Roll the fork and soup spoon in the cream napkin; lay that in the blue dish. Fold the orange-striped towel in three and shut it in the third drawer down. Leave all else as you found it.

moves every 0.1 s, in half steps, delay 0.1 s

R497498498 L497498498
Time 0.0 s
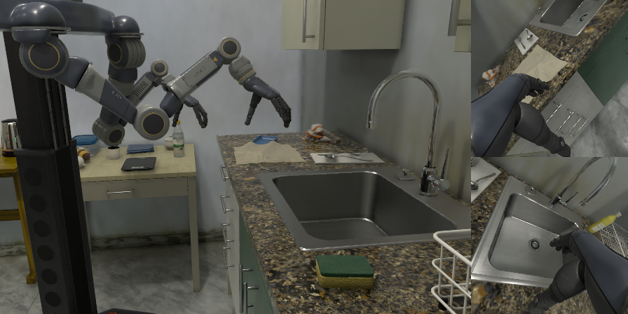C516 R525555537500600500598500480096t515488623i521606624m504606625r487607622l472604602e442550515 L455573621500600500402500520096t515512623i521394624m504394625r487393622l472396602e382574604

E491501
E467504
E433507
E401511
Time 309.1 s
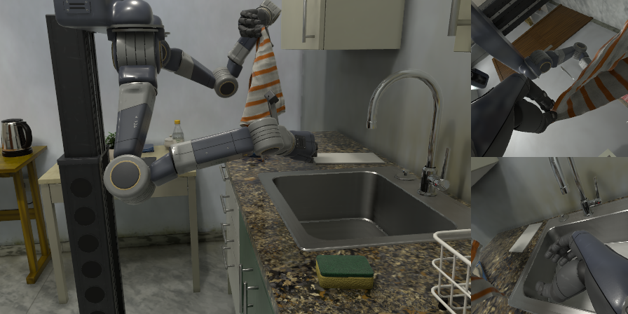C516 R540566507489542590599500512043t515518625i521576626m504576626r488576621l472579609e445567442 L520490551530517406594479526000t515457623i522449626m508450626r487454622l473451609e490533624

hold
hold
hold
hold
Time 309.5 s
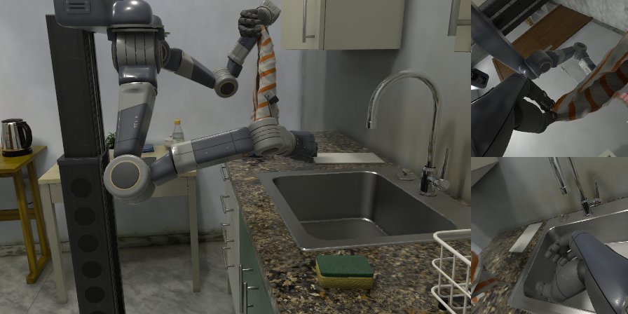C516 R540566507489542590599500512043t515518625i521576626m504576626r488576621l472579609e445567442 L520490551530516406594479526000t515457623i522449626m508450626r487454622l473451609e490533624

hold
hold
hold
hold
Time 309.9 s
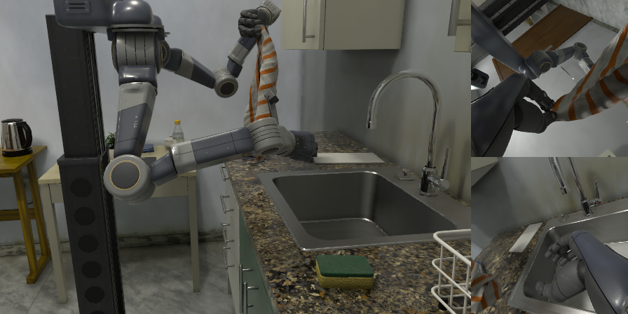C516 R540566507489542590599500512043t515518625i521576626m504576626r488576621l472579609e446567442 L520490550530516406594479526000t515457623i522449626m508450626r487454622l473451609e490533624

hold
hold
hold
hold
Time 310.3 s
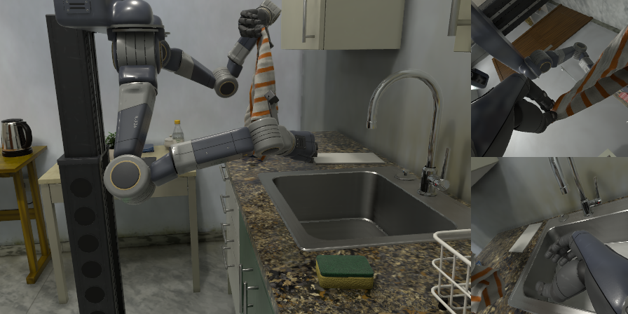C516 R540566507489542590599500512043t515518625i521576626m504576626r488576621l472579609e445567442 L520490551530516406594479526000t515457623i522449626m508450626r487454622l473451609e490533624

hold
hold
hold
hold
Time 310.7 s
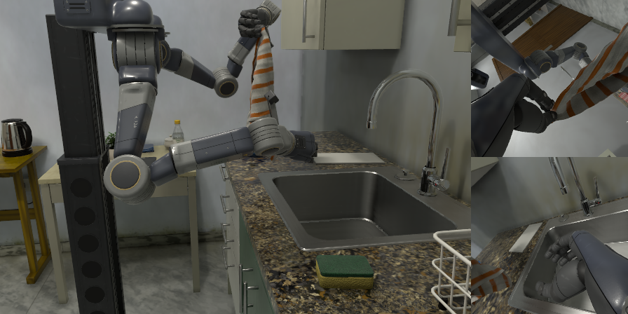C516 R540566507489542590599500512043t515518625i521576626m504576626r488576621l472579609e445567442 L520490551530517406594479526000t515457623i522449626m508450626r487454622l473451609e490533624

hold
hold
hold
hold
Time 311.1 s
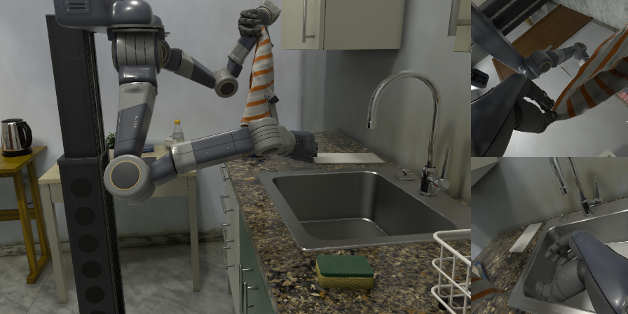C516 R540566507489542590599500512043t515518625i521576626m504576626r488576621l472579609e445567442 L520490551530517406594479526000t515457623i522449626m508450626r487454622l473451609e490533624

hold
hold
hold
hold
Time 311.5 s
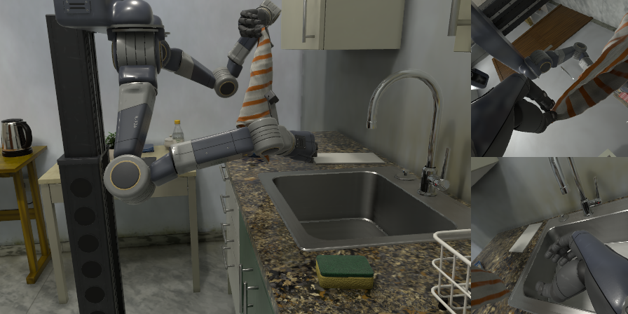C516 R540566507489542590599500512043t515518625i521576626m504576626r488576621l472579609e445567442 L520490551530517406594479526000t515457623i522449626m508450626r487454622l473451609e490533624

hold
hold
hold
hold
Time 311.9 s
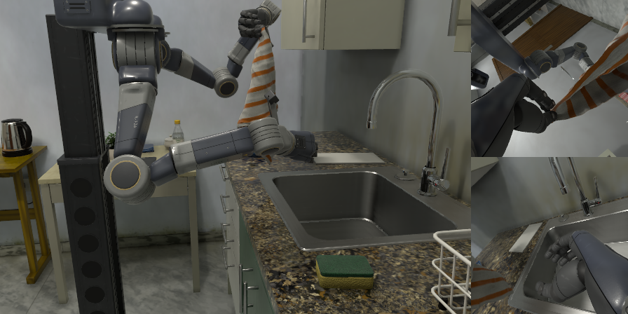C516 R540566507489542590599500512043t515518625i521576626m504576626r488576621l472579609e445567442 L520490551530517406594479526000t515457623i522449626m508450626r487454622l473451609e490533624

hold
hold
hold
hold
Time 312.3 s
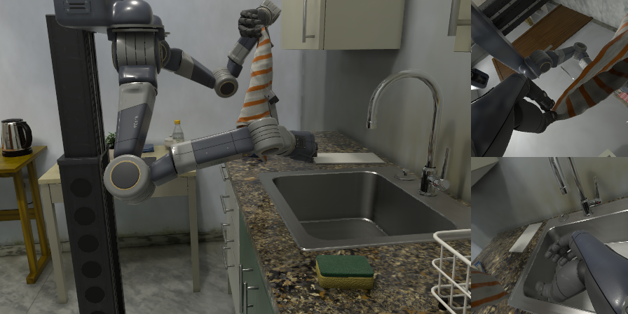C516 R540566507489542590599500512043t515518625i521576626m504576626r488576621l472579609e445567442 L520490551530517406594479526000t515457623i522449626m508450626r487454622l473451609e490533624

hold
hold
hold
hold
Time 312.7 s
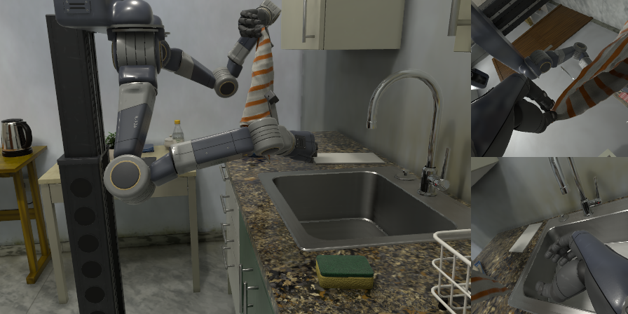C516 R540566507489542590599500512043t515518625i521576626m504576626r488576621l472579609e445567442 L520490551530517406594479526000t515457623i522449626m508450626r487454622l473451609e490533624

hold
hold
hold
hold
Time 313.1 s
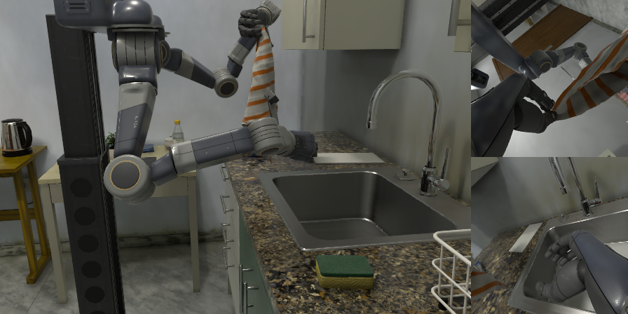C516 R540566507489542590599500512043t515518625i521576626m504576626r488576621l472579609e445567442 L520490551530517406594479526000t515457623i522449626m508450626r487454622l473451609e490533624

hold
hold
hold
hold
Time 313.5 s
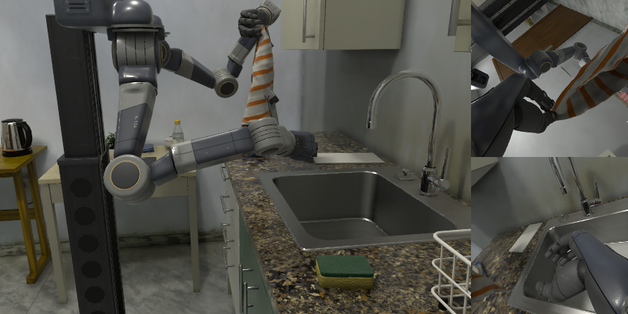C516 R540566507489542590599500512043t515518625i521576626m504576626r488576621l472579609e445567442 L520490551530517406594479526000t515457623i522449626m508450626r487454622l473451609e490533624

hold
hold
hold
hold
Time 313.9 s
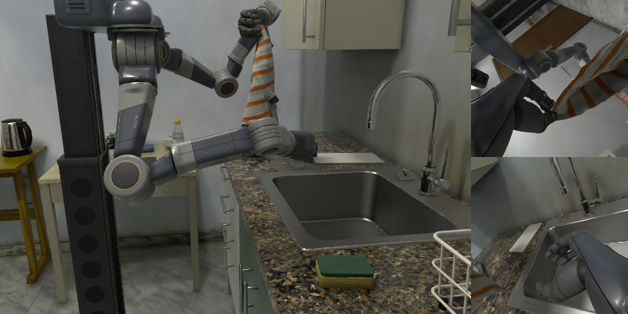C516 R540566507489542590599500512043t515518625i521576626m504576626r488576621l472579609e445567442 L520490551530517406594479526000t515457623i522449626m508450626r487454622l473451609e490533624

hold
hold
hold
hold
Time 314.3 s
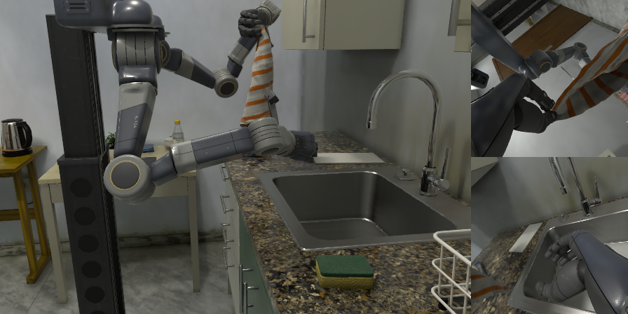C516 R540566507489542590599500512043t515518625i521576626m504576626r488576621l472579609e445567442 L520490551530517406594479526000t515457623i522449626m508450626r487454622l473451609e490533624

hold
hold
hold
hold
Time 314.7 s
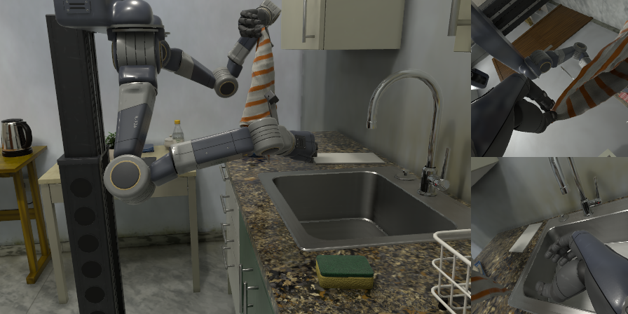C516 R540566507489542590599500512043t515518625i521576626m504576626r488576621l472579609e445567442 L520490551530517406594479526000t515457623i522449626m508450626r487454622l473451609e490533624

hold
hold
hold
hold
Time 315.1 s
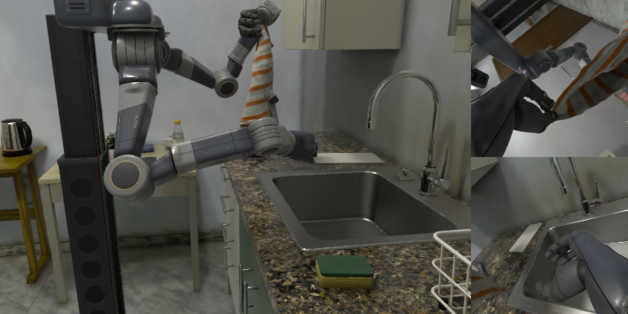C516 R540566507489542590599500512043t515518625i521576626m504576626r488576621l472579609e445567442 L520490551530517406594479526000t515457623i522449626m508450626r487454622l473451609e490533624

hold
hold
R492502508502500500500 L500504508
R485506513504500500500 L503510516
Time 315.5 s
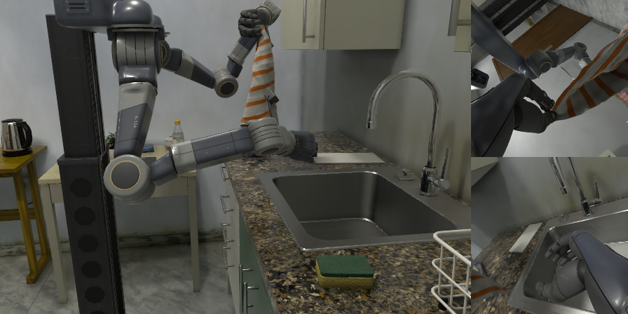C516 R540566507489542590599500512043t515518625i521576626m504576626r488576621l472579609e445568443 L520491551530517406594479526000t515457623i522449626m508450626r487454622l473451609e489533624

R483508517504500500500 L505512522
R483508517504500500500 L505510522
R481508517504500500500 L505510520502502500500
R481508517504498500500 L505510518
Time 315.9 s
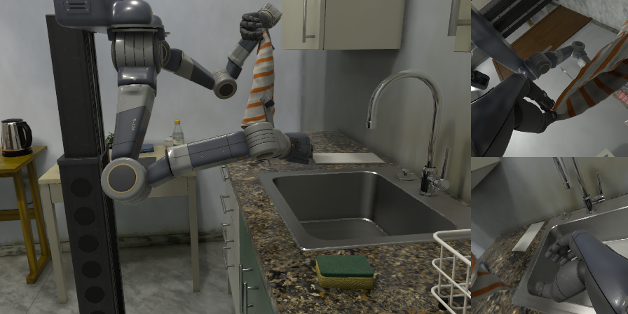C516 R536568510489539591599500512043t515518625i521576626m504576626r488576621l472579609e441570448 L522493555530517406594479526000t515457623i522449626m508450626r487454622l473451609e488534625

R483508517504498500500 L505510518
R483508515504500500500 L505510518
R483508515504500500500 L505512518
R483508517504500500500 L503512520
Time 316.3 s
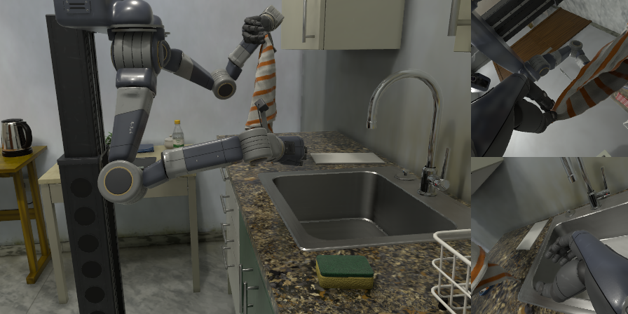C516 R533570514488536593599500513043t515518625i521576626m504576626r488576621l472579609e438572452 L523496559529517406595479525000t515457623i522449626m508450626r487454622l473451609e487535626

R483508517504500500500e488502507 L503510520
R483508515504500500500e488496495 L505510518e493498510
R483508515504500500500e489488477 L505510516
R483508517504500500500e492482463 L505510518
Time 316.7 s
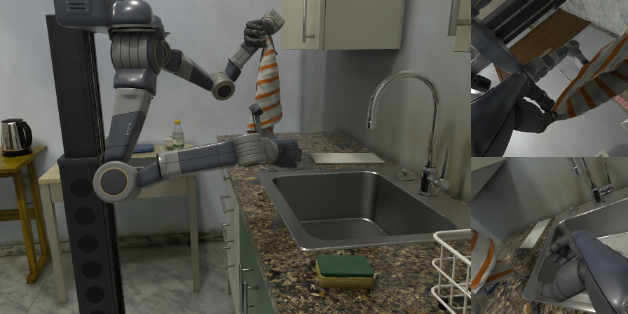C516 R530572518488533594599500513043t515518625i521576626m504576626r488576621l472579609e434572451 L525498564529517406595479525000t515457623i522449626m508450626r487454622l473451609e486535628

R483508515506500500500e496480462 L505512518
R483508515e496480468 L503512518e491496514
R481510517504500500500e498484474 L499512518e487494519
R481510521506500500500e499486478 L497512518502500500500e487498519
